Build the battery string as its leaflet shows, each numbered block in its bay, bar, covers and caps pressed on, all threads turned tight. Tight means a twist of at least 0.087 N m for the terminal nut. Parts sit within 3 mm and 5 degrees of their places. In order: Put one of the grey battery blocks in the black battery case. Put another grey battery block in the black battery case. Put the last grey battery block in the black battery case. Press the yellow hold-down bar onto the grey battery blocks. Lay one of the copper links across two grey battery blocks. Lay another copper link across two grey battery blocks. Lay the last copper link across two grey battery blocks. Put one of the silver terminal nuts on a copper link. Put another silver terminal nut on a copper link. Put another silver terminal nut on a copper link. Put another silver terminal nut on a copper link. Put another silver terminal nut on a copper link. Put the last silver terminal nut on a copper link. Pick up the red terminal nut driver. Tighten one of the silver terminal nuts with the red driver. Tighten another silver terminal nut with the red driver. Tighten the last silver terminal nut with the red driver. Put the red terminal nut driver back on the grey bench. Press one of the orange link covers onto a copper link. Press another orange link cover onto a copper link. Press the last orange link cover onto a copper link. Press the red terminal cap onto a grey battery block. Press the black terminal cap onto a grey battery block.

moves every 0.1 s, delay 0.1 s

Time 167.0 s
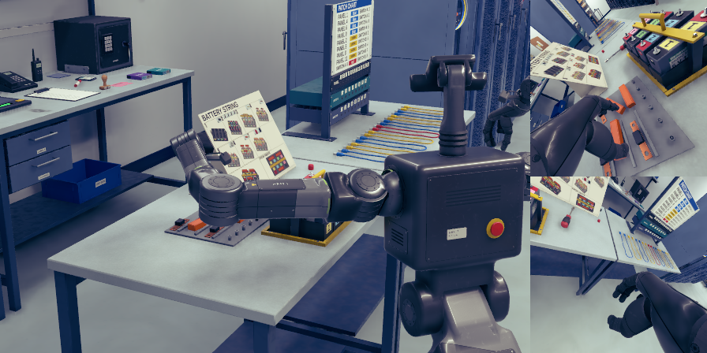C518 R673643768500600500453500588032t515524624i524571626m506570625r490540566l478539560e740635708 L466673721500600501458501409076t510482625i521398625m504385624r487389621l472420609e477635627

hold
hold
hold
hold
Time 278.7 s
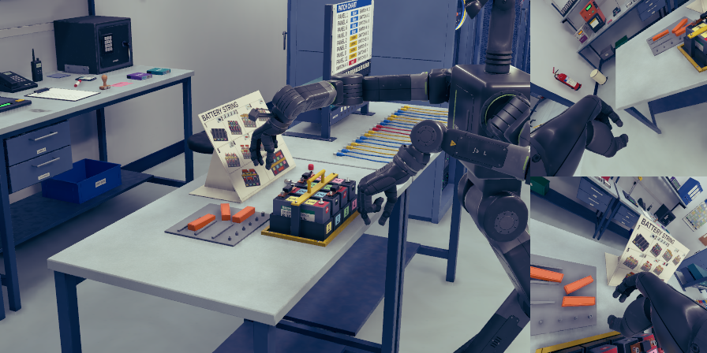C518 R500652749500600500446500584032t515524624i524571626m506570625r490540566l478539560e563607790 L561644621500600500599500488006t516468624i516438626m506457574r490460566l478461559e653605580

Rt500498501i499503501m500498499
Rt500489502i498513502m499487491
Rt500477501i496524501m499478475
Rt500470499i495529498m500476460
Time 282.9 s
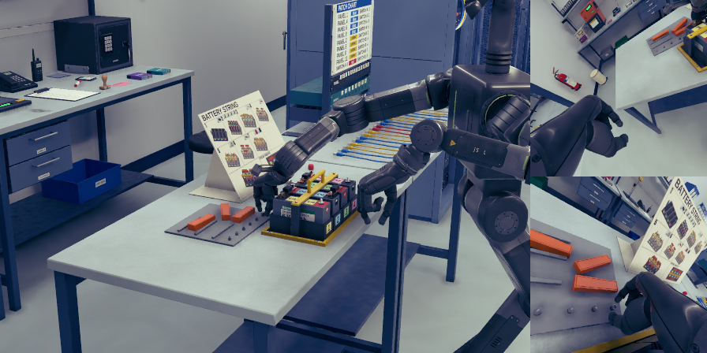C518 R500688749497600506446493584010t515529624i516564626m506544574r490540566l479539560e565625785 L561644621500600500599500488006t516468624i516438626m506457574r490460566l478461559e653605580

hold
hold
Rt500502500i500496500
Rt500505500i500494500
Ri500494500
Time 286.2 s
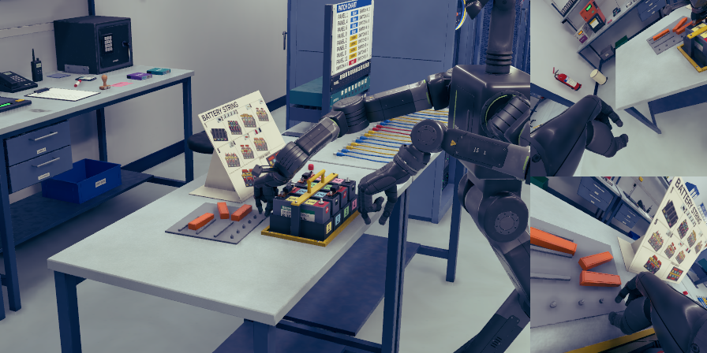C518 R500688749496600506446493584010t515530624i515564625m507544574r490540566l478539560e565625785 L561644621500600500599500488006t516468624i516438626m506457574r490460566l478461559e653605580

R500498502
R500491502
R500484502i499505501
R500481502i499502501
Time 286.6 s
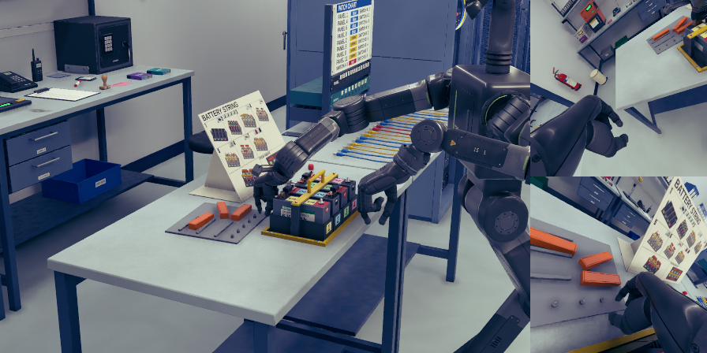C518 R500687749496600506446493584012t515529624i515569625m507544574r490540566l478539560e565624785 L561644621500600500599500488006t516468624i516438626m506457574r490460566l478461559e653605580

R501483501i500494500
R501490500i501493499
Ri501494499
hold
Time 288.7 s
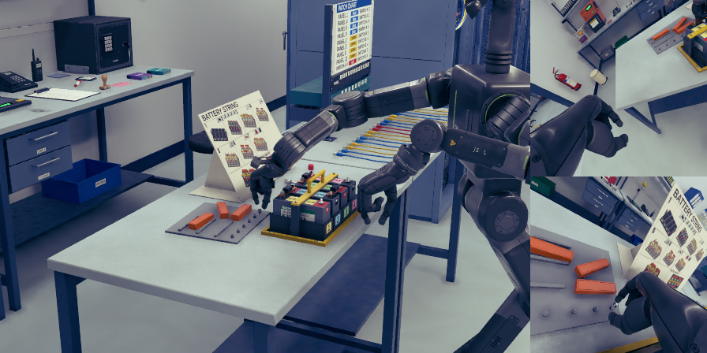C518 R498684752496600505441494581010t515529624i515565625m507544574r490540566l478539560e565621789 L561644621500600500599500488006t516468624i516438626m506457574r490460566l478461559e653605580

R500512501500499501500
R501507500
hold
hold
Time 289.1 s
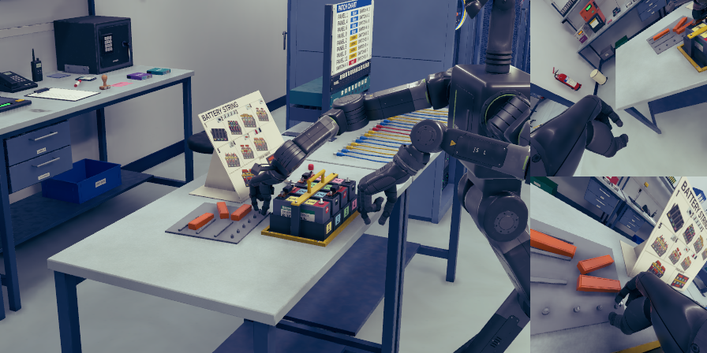C518 R498688753496600505440493580010t515529624i515565625m507544574r490540566l478539560e566624788 L561644621500600500599500488006t516468624i516438626m506457574r490460566l478461559e653605580

hold
R501498502
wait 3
Rt500504500i500495500
hold
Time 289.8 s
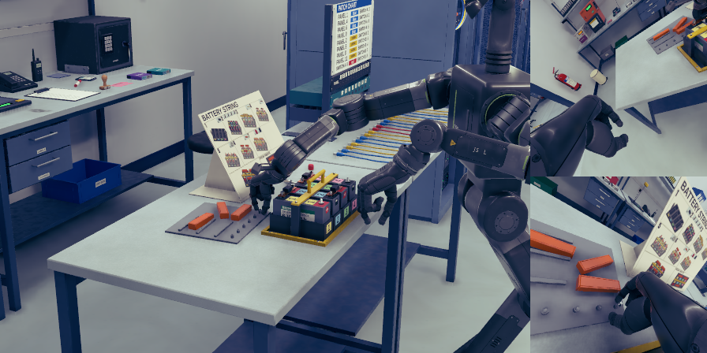C518 R498688753496600505440493580010t515529624i515565625m507544574r490540566l478539560e566624789 L561644621500600500599500488006t516468624i516438626m506457574r490460566l478461559e653605580

Rt500504500i501495500
Rt500504500i501495500
Rt500504500i500499500
Rt500504500
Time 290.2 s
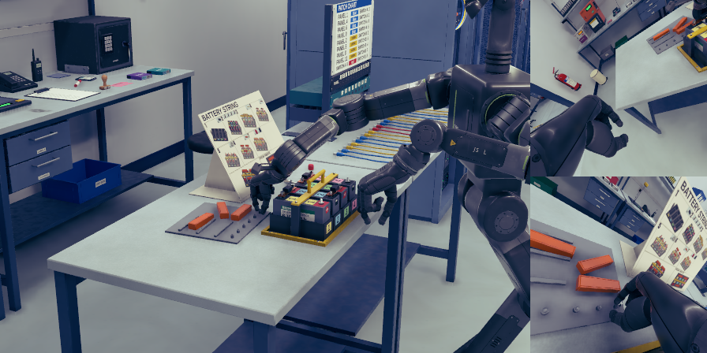C518 R498688753496600505440493580003t515534624i516560626m507544574r490540566l478539560e566624789 L561644621500600500599500488006t516468624i516438626m506457574r490460566l478461559e653605580

R501499501t500504500
Rt500504500
Rt500504500
Rt500504500
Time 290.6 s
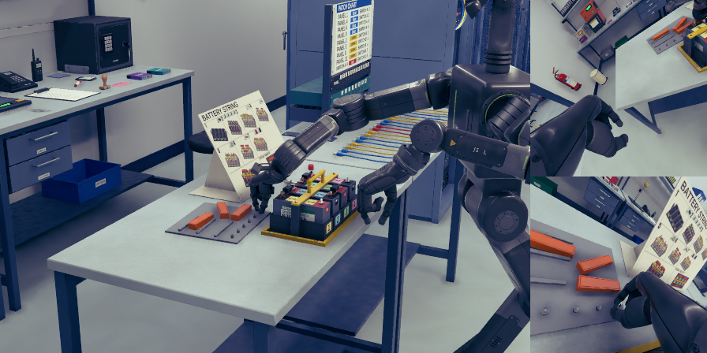C518 R498688753496600505440493580000t515539624i516560626m507544574r490540566l478539560e566624789 L561644621500600500599500488006t516468624i516438626m506457574r490460566l478461559e653605580

Rt500503499i501495499
Rt500505498i501491498m500500498r500500498l501500498
Ri501492497m500500497r500500497l501500497
Rt500504499i501492498m500500497r500500497
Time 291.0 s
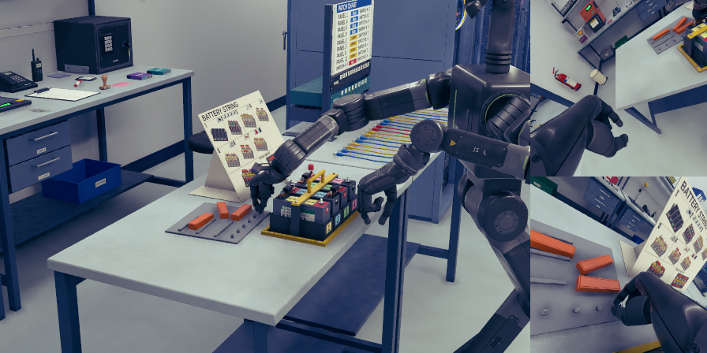C518 R498688753496600505440493580000t516543624i516557625m507544573r490540566l479539559e566624789 L561644621500600500599500488006t516468624i516438626m506457574r490460566l478461559e653605580

Rt500501500i501496499m500500497r500500497l500500498
Rr500501498l500501498
Rt500498501i499500500m499500504r500500504l500500503
R501497501t500496501i500501500m500499504r500500502l500500502
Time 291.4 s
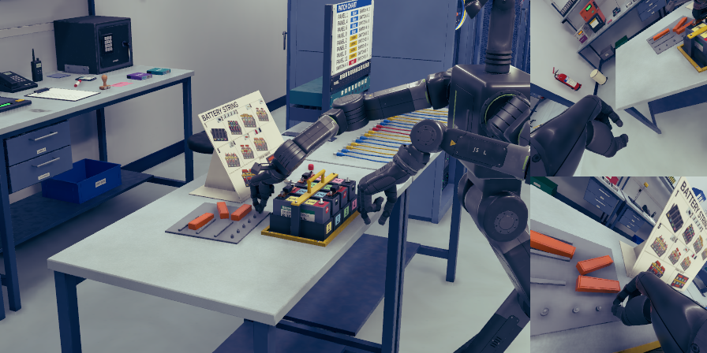C518 R498688753496600505440493580000t515543624i516556625m507544569r490541562l479540556e566624789 L561644621500600500599500488006t516468624i516438626m506457574r490460566l478461559e653605580

R501492501t499490501i499507500r500500502
R501488501t500483500i499513500m500500501r500500502l500500501
R501487501t500483500i499514500r500500502
R500487502
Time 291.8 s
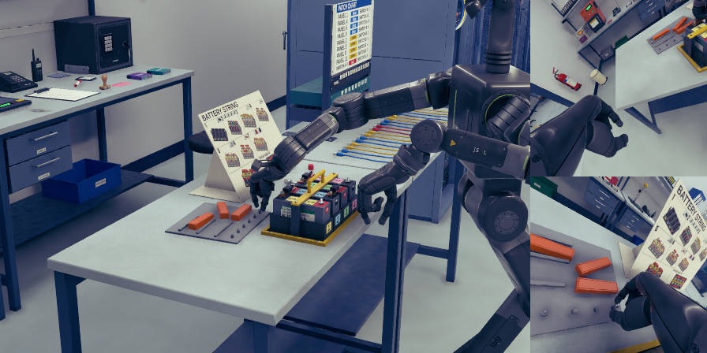C518 R498685753496600505440493580009t515531625i515565625m506543574r490540565l479539559e566623789 L561644621500600500599500488006t516468624i516438626m506457574r490460566l478461559e653605580

R500487502t500494500
R501487501
R501487500
R501489501
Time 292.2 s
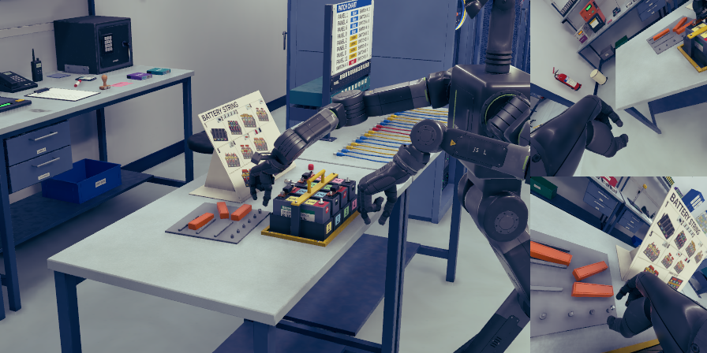C518 R498680753496600505440493580020t515522625i515572625m506543574r490540566l479539559e565621790 L561644621500600500599500488006t516468624i516438626m506457574r490460566l478461559e653605580

hold
hold
hold
hold
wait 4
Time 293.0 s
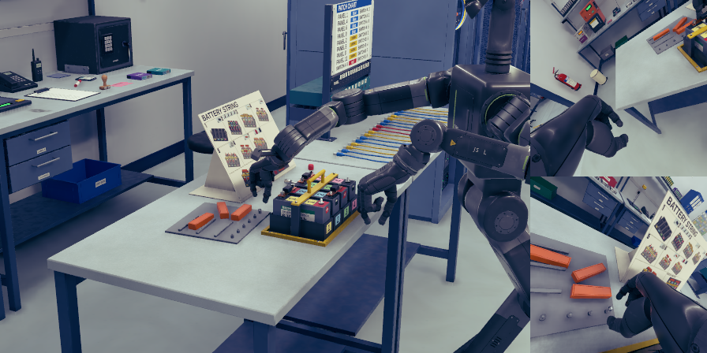C518 R498678753496600505440493580020t515522625i515572625m506543574r490540566l479539559e565620791 L561644621500600500599500488006t516468624i516438626m506457574r490460566l478461559e653605580

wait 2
Rt503501500i500503500m500500501
Rt525511499i500519499m500499511r500500502l500500501
Rt546533487i502542492m498525544r498506531l500499513
Rt548552471i506556482m497576547r494546554l494518539
Rt524562457i510547477m499607513r488589537l482560539
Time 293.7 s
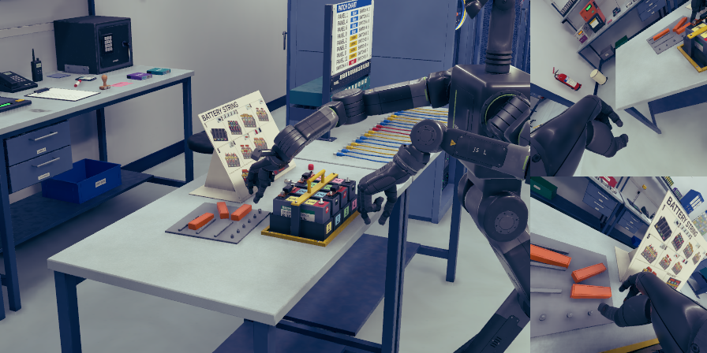C518 R498678753496600505440493580021t551541620i516602622m505552606r492541586l479538568e565620791 L561644621500600500599500488006t516468624i516438626m506457574r490460566l478461559e653605580

Rt495553460m500585483r493595500l480581511
Rt487531476i506511491m501539477r500560479l486560491
Rt494512488i502504497m500504496r502517490l497524487
Rt498498502i495483514m500478515r501496504l500507494
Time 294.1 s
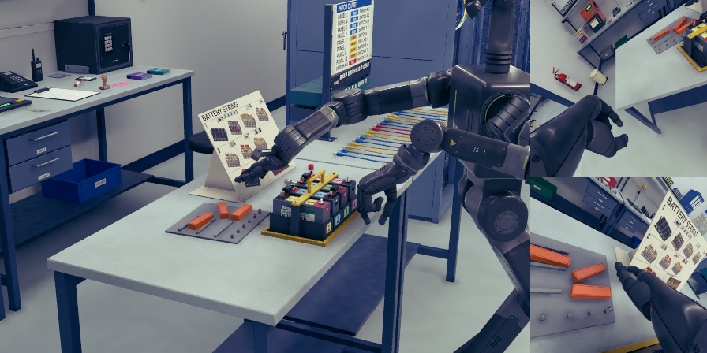C518 R498678753496600505440493580030t560601575i526640601m504651604r481641602l459617592e565620791 L561644621500600500599500488006t516468624i516438626m506457574r490460566l478461559e653605580

Rt495481511i491450527m499431519r503458519l502485509
Rt484467514i491421523m501403486r506416502l510444510
Rt472456505i497429509m502421457r507413465l516423484
Rt472461495i500459499r506447448l514441463
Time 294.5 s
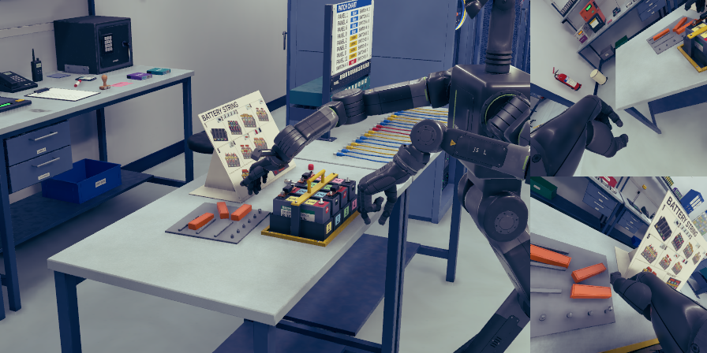C518 R498678753496600505440493580000t548579588i516579629m504562612r486573617l466579604e565620791 L561644621500600500599500488006t516468624i516438626m506457574r490460566l478461559e653605580

Rt479474495m501492479r502483463l510478463
Rt489487496i500496499m501498493l504497483
Rm501500495r500499494l501499494
R501502503499500499500t497498498m500500496l500500496e499497500
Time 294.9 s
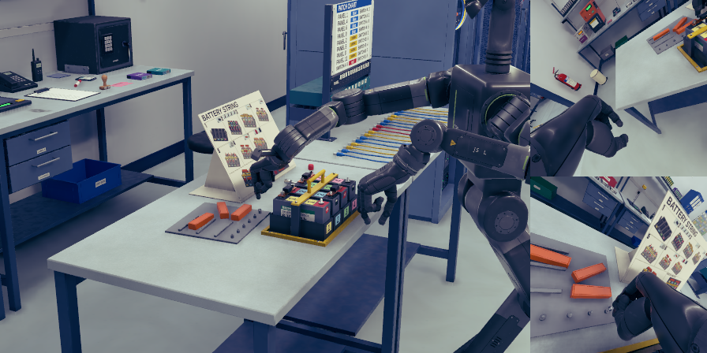C518 R498678753496600505440493580000t523546582i517552626m506543578r490540570l478539563e565620791 L561644621500600500599500488006t516468624i516438626m506457574r490460566l478461559e653605580

R501507508498500498500i500497499
R501511512497501497500 L501499501
R501514514497501497500
R501513511497500498500
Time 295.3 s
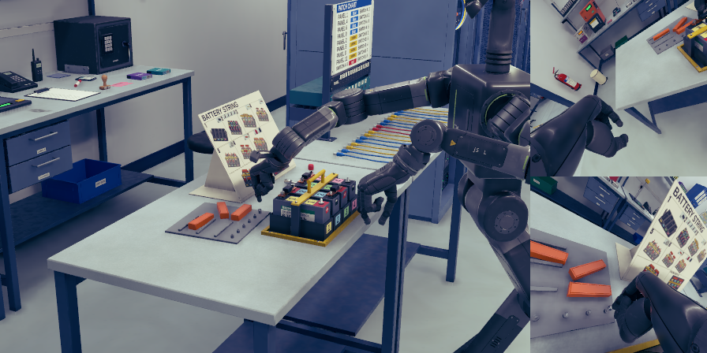C518 R498682756499600502441498581000t521544581i517548625m506543575r490540566l478539560e566620792 L561644621500600500599500488006t516468624i516438626m506457574r490460566l478461559e653605580

R501510506
R501507502
R501503501
hold
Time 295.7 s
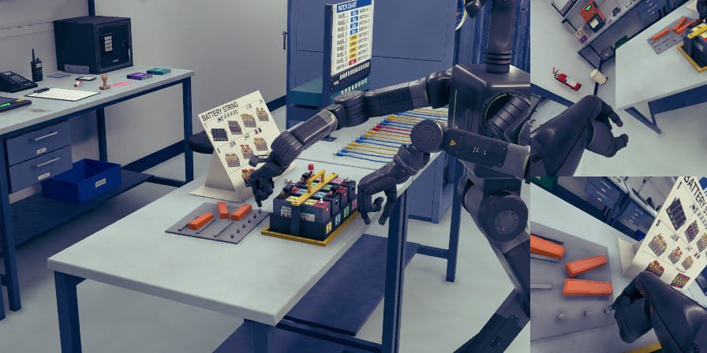C518 R498686758500600501441500580000t521544580i517548625m506543575r490540566l478539560e567622794 L561644621500600500599500488006t516468624i516438626m506457574r490460566l478461559e653605580

hold
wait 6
R501500500499500500500
R502501500
R502502500
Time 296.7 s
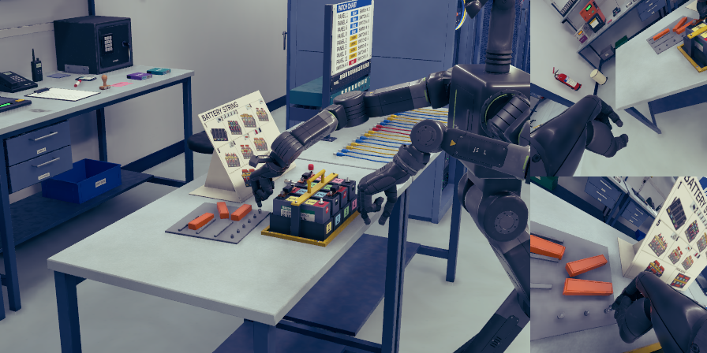C518 R498686758500600500441500580000t521544580i517548625m506543575r490540566l478539560e567622794 L561644621500600500599500488006t516468624i516438626m506457574r490460566l478461559e653605580

R502502500
hold
R501501501
hold
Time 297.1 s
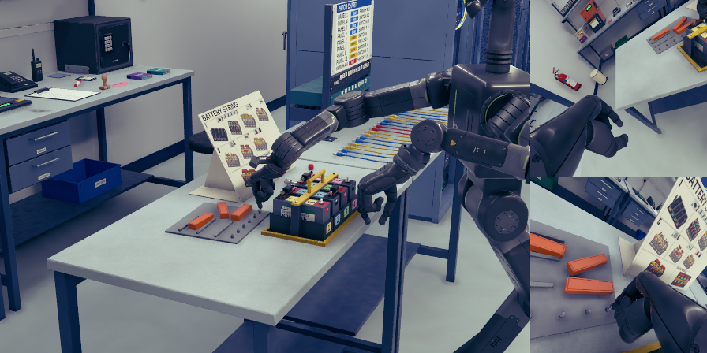C518 R498687757500600500441500581000t521544580i517548624m506543575r490540566l478539560e567623794 L561644621500600500599500488006t516468624i516438626m506457574r490460566l478461559e653605580

Ri500499500
hold
Ri500501500
hold
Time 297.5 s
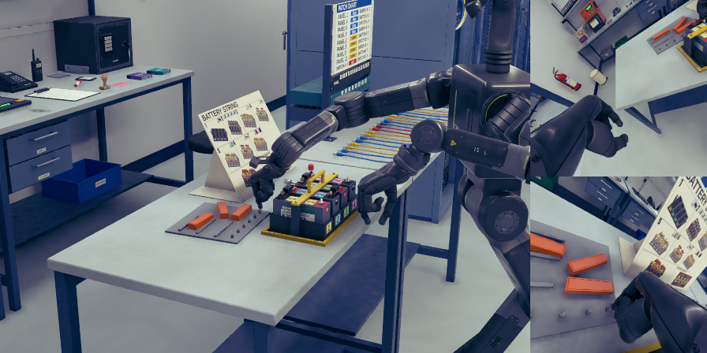C518 R498687757500600500441500580000t521544580i517546624m506543575r490540566l478539560e567623794 L561644621500600500599500488006t516468624i516438626m506457574r490460566l478461559e653605580

hold
R501500502
R501500504
R501500505
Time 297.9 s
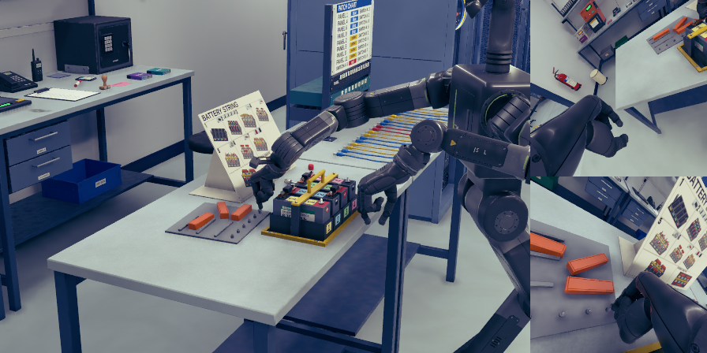C518 R498687758500600500441500580000t521544580i518545624m506543575r490540566l478539560e567623794 L561644621500600500599500488006t516468624i516438626m506457574r490460566l478461559e653605580

R501500505i499503501
R500500505i499506502
R500500505i499504501
Ri499505501
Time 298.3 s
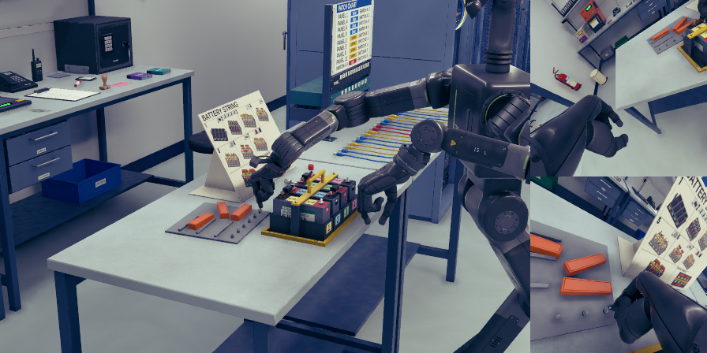C518 R498687759500600500441500580000t521544580i518545624m506543575r490540566l478539560e567623795 L561644621500600500599500488006t516468624i516438626m506457574r490460566l478461559e653605580

Ri499504501
hold
Ri499505502
Ri499506502
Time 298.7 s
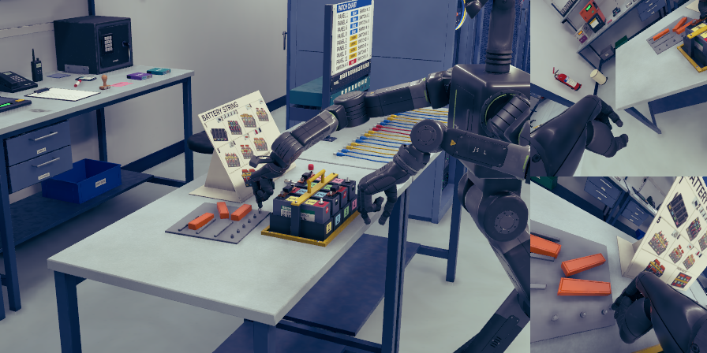C518 R498687760500600500441500580000t521544580i517547624m506543575r490540566l478539560e568623796 L561644621500600500599500488006t516468624i516438626m506457574r490460566l478461559e653605580

Ri499504501
Ri500498500
Ri501496499
R501497501
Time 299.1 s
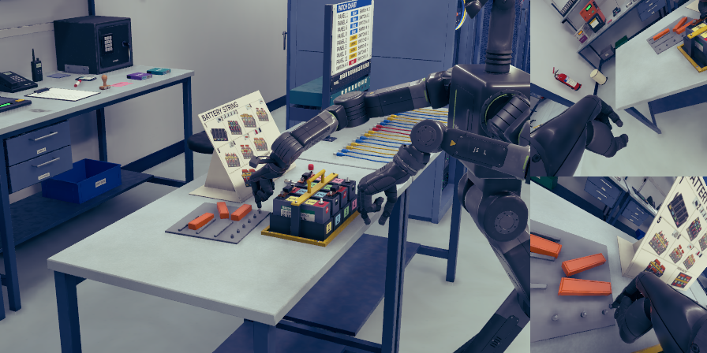C518 R498687760500600500441500580000t521544580i517552626m506543575r490540566l478539560e568623796 L561644621500600500599500488006t516468624i516438626m506457574r490460566l478461559e653605580

R501493501
R501489501
R501484500
R500481500
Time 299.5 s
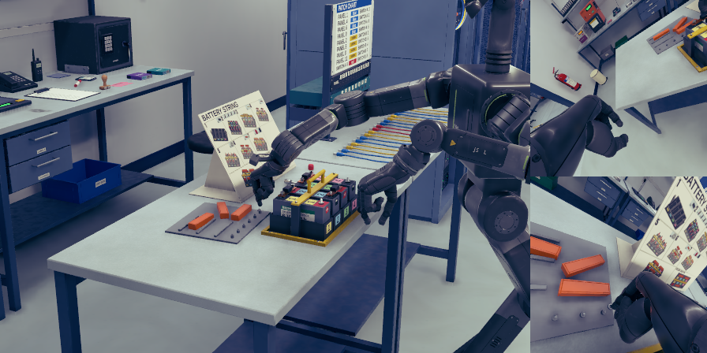C518 R498685760500600500441500580000t521544580i517548625m506543575r490540566l478539560e567622796 L561644621500600500599500488006t516468624i516438626m506457574r490460566l478461559e653605580

R501480500
R501483500
R501490501
hold
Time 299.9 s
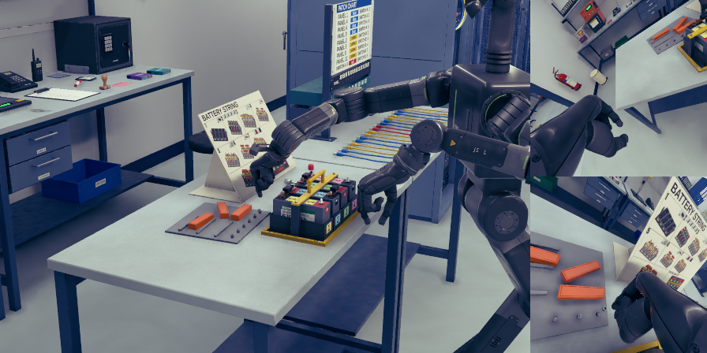C518 R498678759500600500441500581000t521544580i517548625m506543575r490540566l478539560e567619797 L561644621500600500599500488006t516468624i516438626m506457574r490460566l478461559e653605580

R501499501
Re499496500
hold
hold
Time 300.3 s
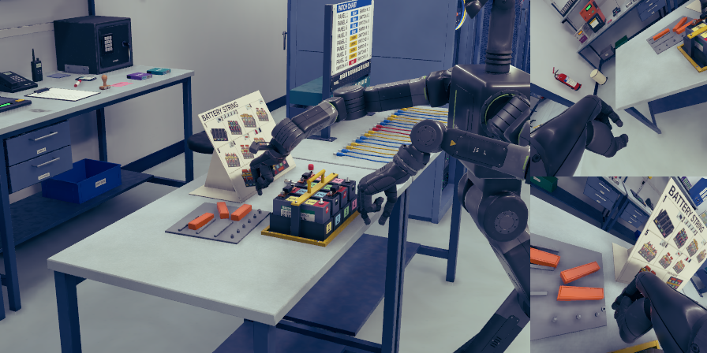C518 R498677759500600500441500580000t521544580i517548625m506543575r490540566l478539560e567618797 L561644621500600500599500488006t516468624i516438626m506457574r490460566l478461559e653605580

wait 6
Rt500500509i499510502
Rt498490531i497529504
Rt495464543i497544502l501500500
Rt495447532i499544499
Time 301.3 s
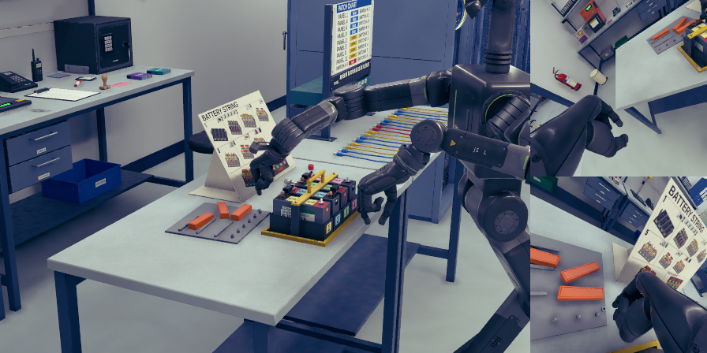C518 R498677759500600500441500580000t520544592i516557627m506543575r490540566l478539560e567618797 L561644621500600500599500488006t516468624i516438626m506457574r490460566l478461559e653605580

Rt497458513i500533495
Rt499476499
Rt499490498
hold
